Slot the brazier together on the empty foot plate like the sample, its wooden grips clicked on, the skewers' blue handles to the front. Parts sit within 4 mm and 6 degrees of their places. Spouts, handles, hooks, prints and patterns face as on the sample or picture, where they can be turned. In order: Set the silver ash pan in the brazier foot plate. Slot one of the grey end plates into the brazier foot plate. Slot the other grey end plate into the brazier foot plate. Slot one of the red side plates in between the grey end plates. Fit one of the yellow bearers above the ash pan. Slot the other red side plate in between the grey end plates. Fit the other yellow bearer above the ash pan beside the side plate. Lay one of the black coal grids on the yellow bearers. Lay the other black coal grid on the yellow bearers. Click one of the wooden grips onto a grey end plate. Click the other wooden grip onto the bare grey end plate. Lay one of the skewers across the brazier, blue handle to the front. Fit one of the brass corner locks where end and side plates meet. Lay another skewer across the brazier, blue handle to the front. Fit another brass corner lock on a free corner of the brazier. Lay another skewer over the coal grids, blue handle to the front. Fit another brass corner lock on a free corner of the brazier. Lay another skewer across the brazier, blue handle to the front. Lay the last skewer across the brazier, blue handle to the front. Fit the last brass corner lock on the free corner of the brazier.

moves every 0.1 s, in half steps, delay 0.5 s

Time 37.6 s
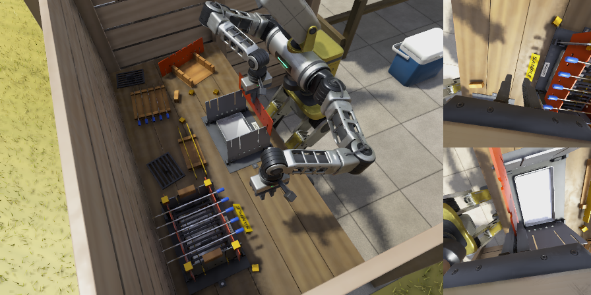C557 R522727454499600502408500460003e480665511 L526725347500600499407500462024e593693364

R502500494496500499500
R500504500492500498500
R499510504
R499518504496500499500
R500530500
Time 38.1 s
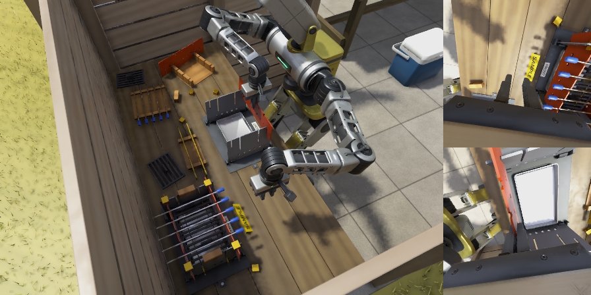C557 R522734454499600505408501460003e480667508 L526725347500600499407500462024e593693364

R499540502
R500534500
R500522500
R500508500
hold
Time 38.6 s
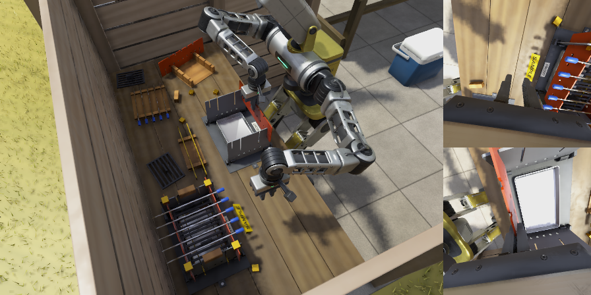C557 R522738454500600500408500460003e479669509 L526725347500600499407500462024e593693364

hold
R500502500498500499523
hold
hold
hold
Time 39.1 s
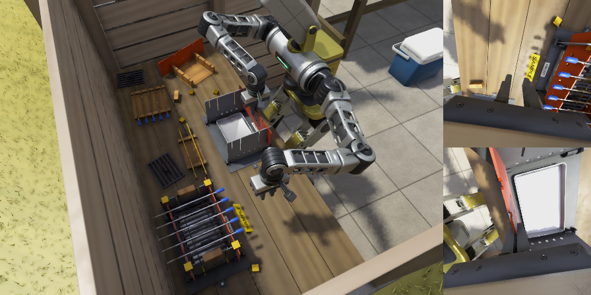C557 R522745454500600501408500460003e478673508 L526725347500600499407500462024e593693364

R500488500 L492502508
R500468500 L478506521
R497444503500502500500e506468516 L458512538
R491426510500504500500 L442518555
R471432530502510501500 L428522566
R447456556502518501500 L425524571500502500500
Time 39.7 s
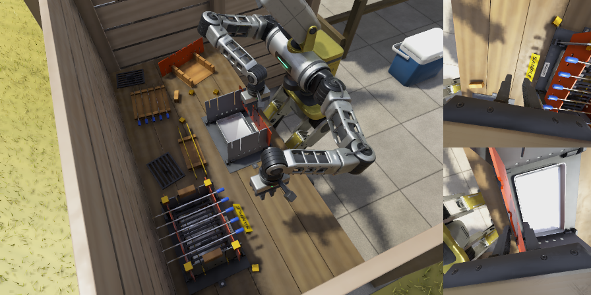C557 R522745454500600500408500460026e478673508 L526725347500600499407500462024e593693364

R430478574500524500500 L423524570
R427490580500526500500 L425524571
R426496581500526500500 L425524571
R428500582500526500500e494518612 L425526569
R428502582502526501500e503518611 L425526569
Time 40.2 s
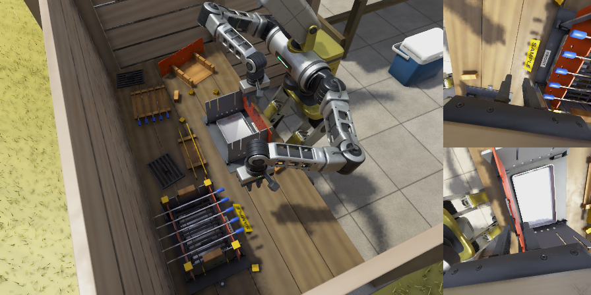C557 R519730456500600500407500464026e478666515 L514729358500600499407500462024e583693364

R428502582502526501500e510524606 L425526569
R430502583500526500500e520526603 L425528569500502500500
R430502583500526500500 L425528569
R431504585502526501500 L425528569
R431506585502526501500 L425530569
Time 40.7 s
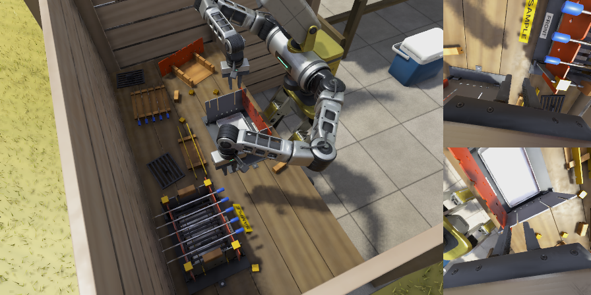C557 R500727478500600499401500487026e473669545 L493736378500600499407500463024e563694368

R432508583500526500500 L427532569
R433508586500526500500 L428534567501502502500
R435508586502526501500 L428538566
R435510586502526501500 L431542562
R435510586501526502500 L445540551
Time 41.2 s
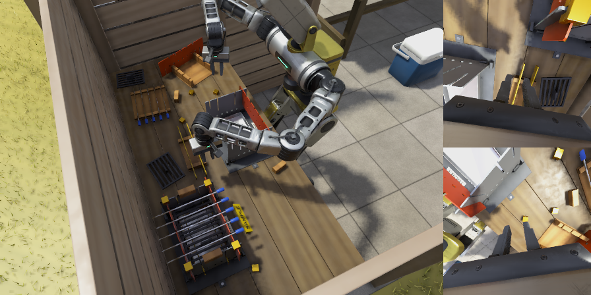C557 R481728501500600500401500511026e479677573 L473743397501600499407500464024e542697380

R437512588501526502500 L464538534
R437512587500526500500 L481526518
R437514587500526500500 L492512506
R439516589501526502500 L498502499
R441518588501526502500
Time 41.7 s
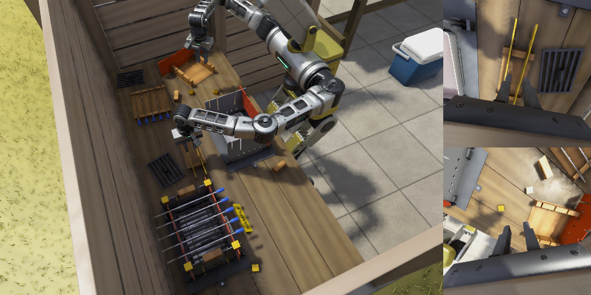C557 R463730524501600500406501535026e489687590 L453753415500600500407500464024e524700401

R442520586500524500500
R443524586500524500500
R453528572502520501500
R468530547501514502500
R483522524501508502500
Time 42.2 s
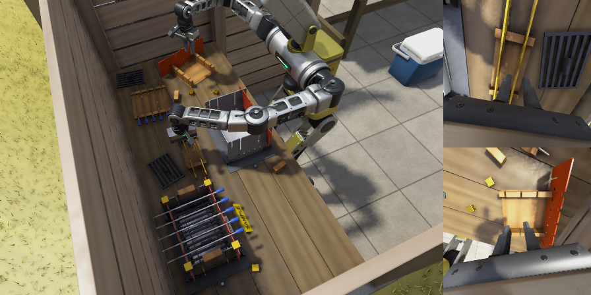C557 R446734548500600500418500557026e496694598 L448759420500600500407500465024e519703410

R493510511
R498500501500500500500
hold
hold
R501500498 L500514500
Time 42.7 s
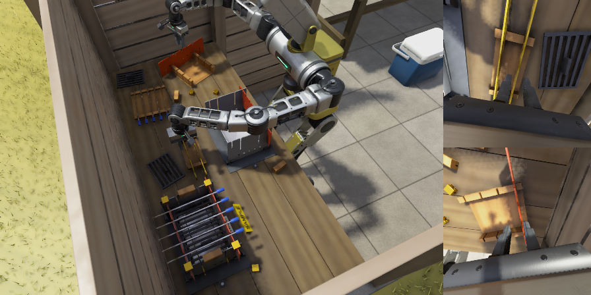C557 R433741568500600500431500572026e498695599 L448759420500600500406500465024e520703409

L498528499501500498500
L498536499
L499534502
L502526501
L500518500
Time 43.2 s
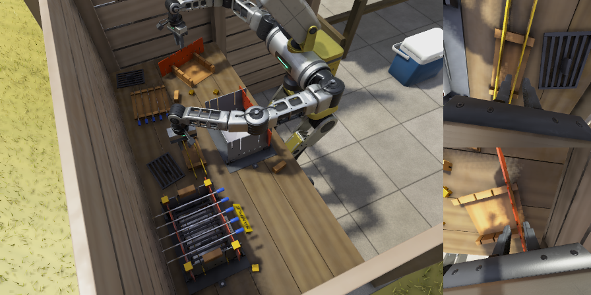C557 R432742570500600500432500573026e498696599 L448759420500600500406500465024e520703409

hold
L500504500
hold
L500500500500500500477
hold
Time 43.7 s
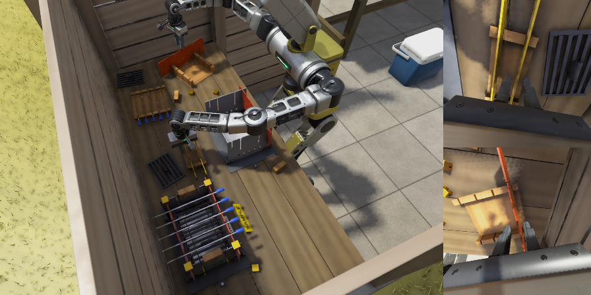C557 R432742569500600500432500573026e498696599 L448767420501600500406501465024e519707412

hold
hold
L500488500
L500468500
L502440501
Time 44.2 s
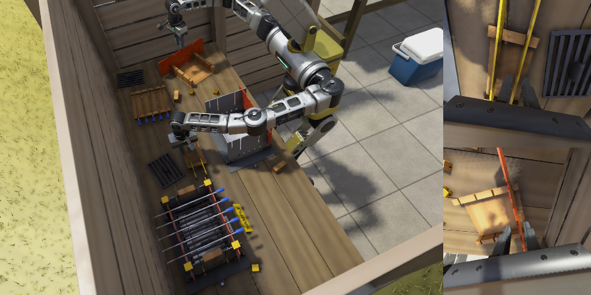C557 R432742570500600500432500573026e498696599 L448768420500600500406501465006e519707412

L506412502
L516400509
L533400515
L550410522500498500500
L563418527
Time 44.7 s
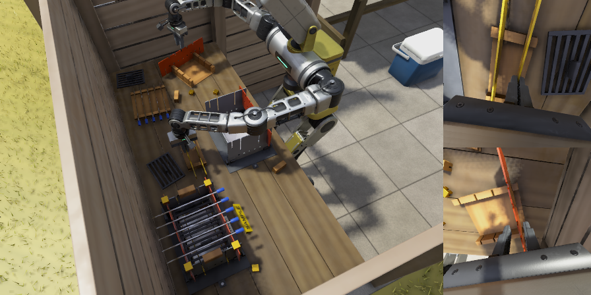C557 R432742569500600500432500573026e498696599 L448766420501600500406501465003e519706411

L575430535501498498500
L583440539501496498500
L587450540e536466460
L592460542e537464462
L596476545501496498500
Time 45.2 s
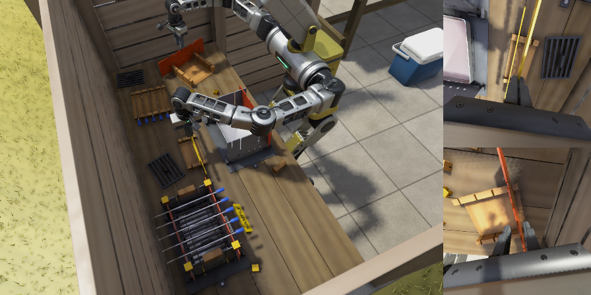C557 R432742569500600500432500573026e498696599 L456739424500600500407500464003e523694402

L596490545
L579504536
L551520524502498499500
L525524513
L509514506
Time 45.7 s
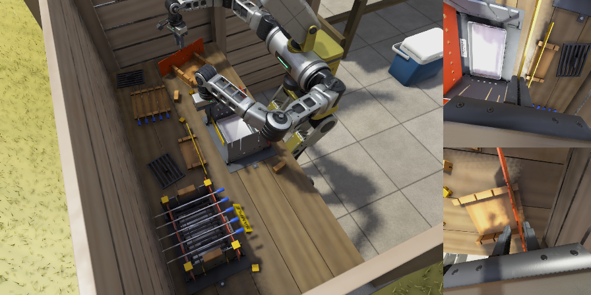C557 R432742569500600500432500573026e498696599 L480725434500600499408500462003e533686390

hold
hold
hold
R500522500 L500512500499500502500
R501544502 L500524500
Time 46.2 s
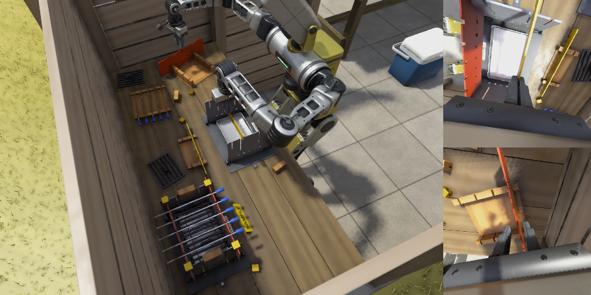C557 R432742569500600500432500573026e498695599 L495728441500600500408500460003e538686385

R501558502 L500528500
R500558500 L500528500
R500544500 L500540500
R500528500 L500554500
L500560500
R500504500 L500560500
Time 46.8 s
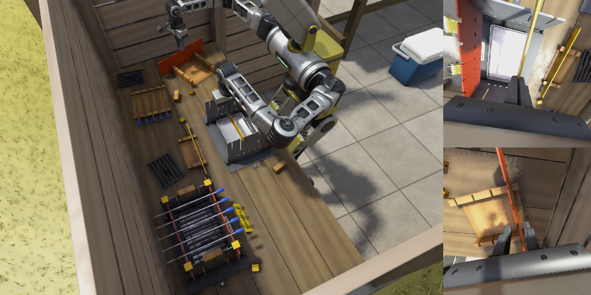C557 R432747570500600500432500573026e498696599 L495731441500600500408500460003e538688384

L500556500
L500550500
L500536500
L502524501
L499510502
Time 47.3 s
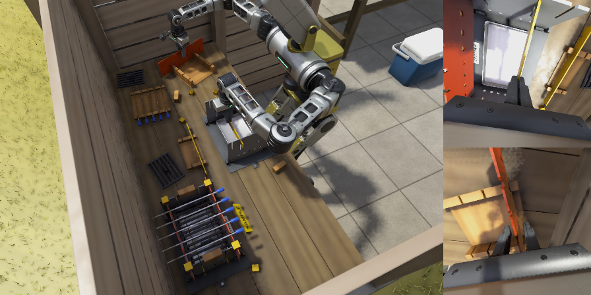C557 R432757570500600500432500573026e498698599 L494743441500600500408500460003e538694383

L500502500
hold
R500500500500500500474
hold
hold
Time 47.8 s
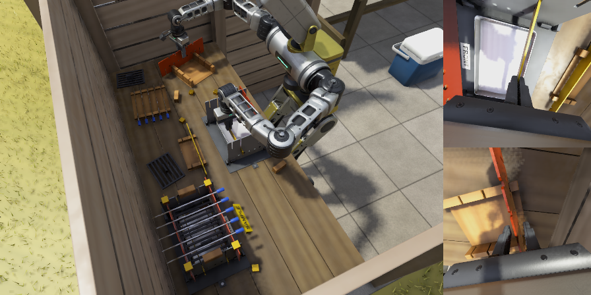C557 R432757570500600500432500573026e498698599 L495755441500600500408500460003e538700383

hold
hold
hold
L500502500500500500522
hold
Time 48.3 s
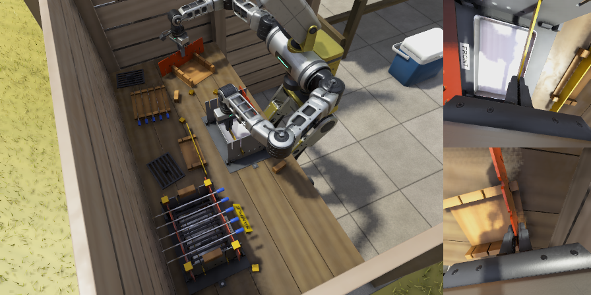C557 R432757570500600500432500573002e498698599 L495755441500600500408500460003e538701383

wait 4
R500488500 L500488500
R500466500 L500468500
R499436498 L506444491
R499408498 L516426471
R508404479500496500500 L528424450e544458466
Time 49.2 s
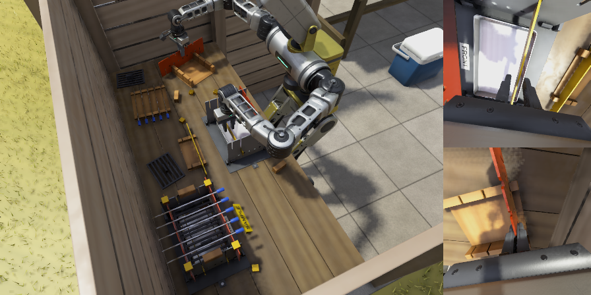C557 R432757570500600500432500573003e498698599 L495756441500600500408500460025e538701383

R520416448500486500500 L540436430
R532434422500478500500 L545450417500502500500
R537448409499476502500 L549460412
R540458405500476500500e482476483 L551464410
R541464403498474499500 L551468410
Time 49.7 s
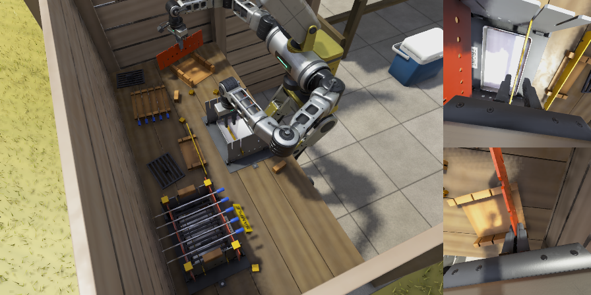C557 R432743570500600500432500573003e498696599 L497743437500600500408500460025e540696381

R539466401498472499500 L550472408
R540470399500472500500 L550474408
R542472399500474500500 L552476406499502498500
R542474399500474500500 L552478406
R542474399500474500500 L552482406
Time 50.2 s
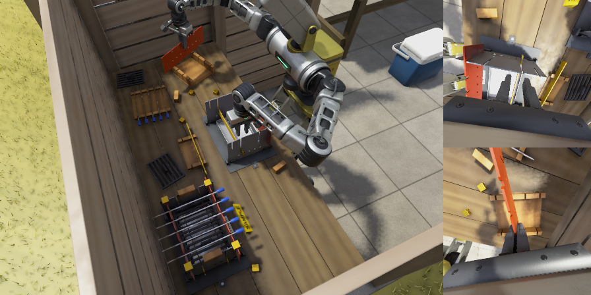C557 R441728547500600500418500558003e493692595 L509730414499600500408499461025e561690369

R540476399500474500500e465466439 L552488406
R542476399498472499500e468464433 L552494406
R542478399498472499500e470468428 L552498408
R542480399500474500500e471472422 L542508422
R540480399500474500500e476472413 L529520448
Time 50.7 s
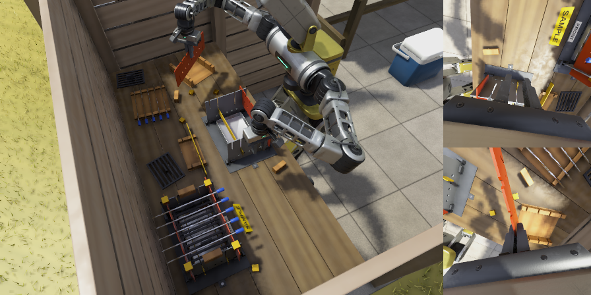C557 R451722523500600500407500538003e484686584 L522724391500600500408500461025e584692364

R540482399500474500500e481474410 L516520471
R540482399498472499500e486478405
R542484399498472499500e493480405
R542486399500474500500e500484402 L500500500500502500500
R542488399499474502500e506486400
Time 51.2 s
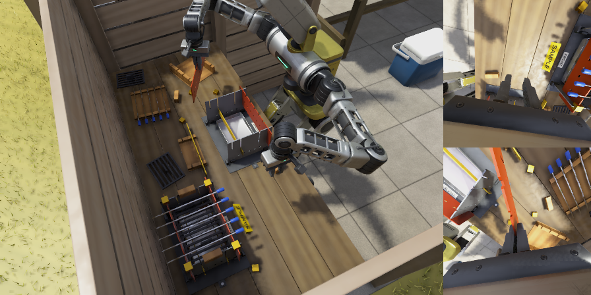C557 R464716492500600500401500510003e475677565 L536723366500600500408500461025e602695365

R542490399498472501500e515488400
R542494399498472499500e520492402
R539498401500474500500e527498402
R533506416500478500500e526504418
R524514442500486500500e519508445
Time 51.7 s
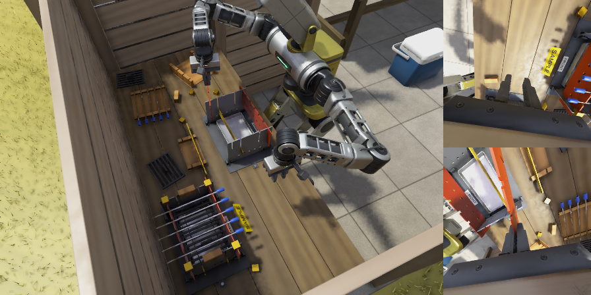C557 R475713465501600501401501485003e471671538 L537725363500600500407500462025e605695365

R512512470498492499500e509506474
R503504490
hold
hold
hold
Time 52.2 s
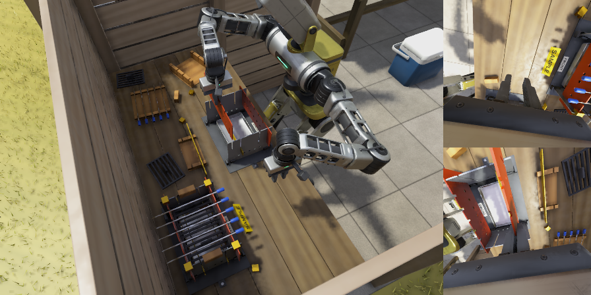C557 R484713441501600500407501463003e477670512 L537725363500600500407500462025e605695365

hold
hold
R499496502
L501500502
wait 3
R501512502499500502500
R501528502
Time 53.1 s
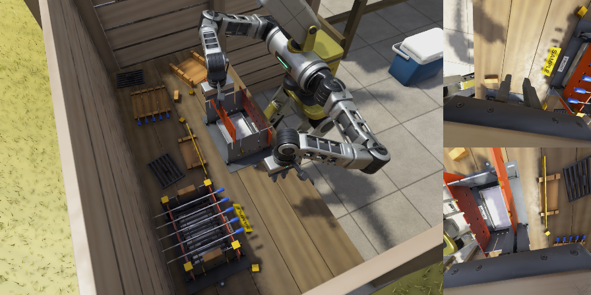C557 R486716437501600500408501460003e478671508 L537725363500600500407500462025e605695365

R499530502
R499526502
R499538502
R500552500
R502558501
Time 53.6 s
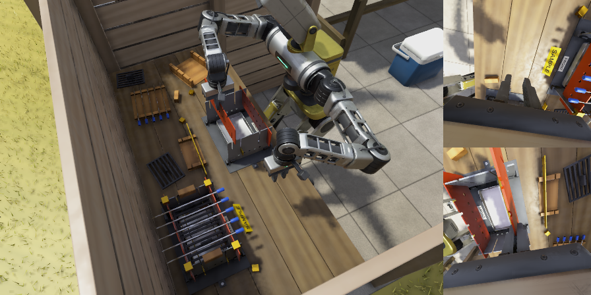C557 R486717437500600499408500460003e478672509 L537725364500600500407500462025e605695365

R502560501
R502558501
R502552501
R502536501
R502522501
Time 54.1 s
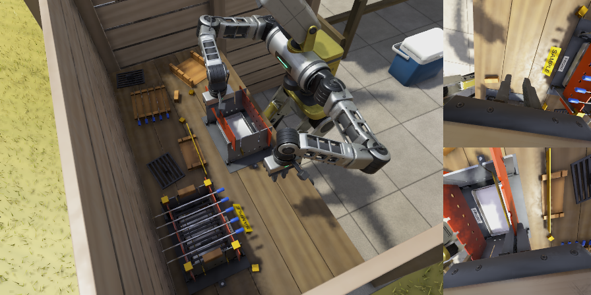C557 R486730438500600499408500460003e476677509 L537725364500600500407500462025e605696365

R502508501
hold
hold
R502504501500500500523
hold
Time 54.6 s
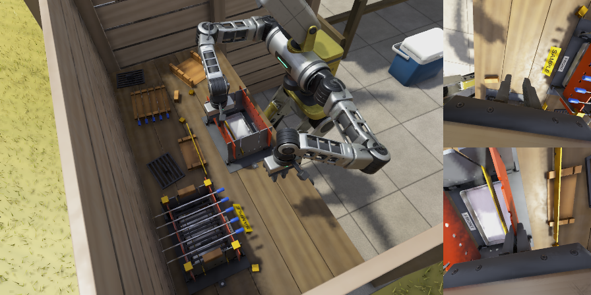C557 R486744438500600499408500460003e474685509 L537725364500600500407500462025e605696365

hold
hold
R500492500
R500480500
R498462499
R498446501
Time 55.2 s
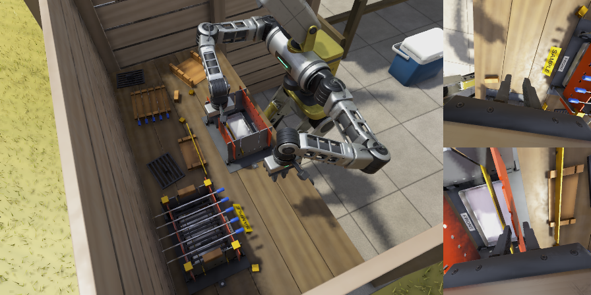C557 R486745438500600500408500460025e474685509 L537725364500600500407500462025e605695365

R500444500
R500458500
R500476500
R500490500
hold
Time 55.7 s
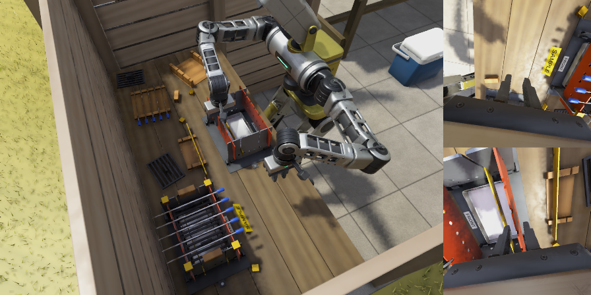C557 R486739438500600500408499460026e474683509 L537725364500600500407500462025e605696365

hold
hold
hold
hold
R500502500
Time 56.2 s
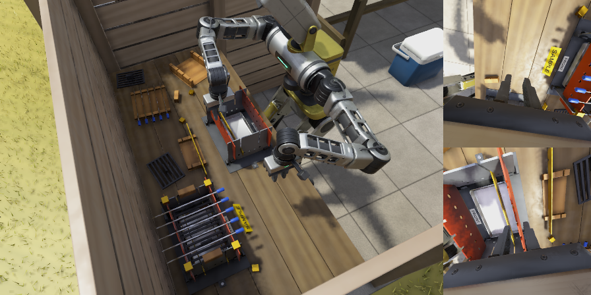C557 R486731438500600500408500460026e475679509 L537725364500600500407500462025e605696365

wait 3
B503500502
B513500505
B523500508
B523500508
B513500505
hold
hold
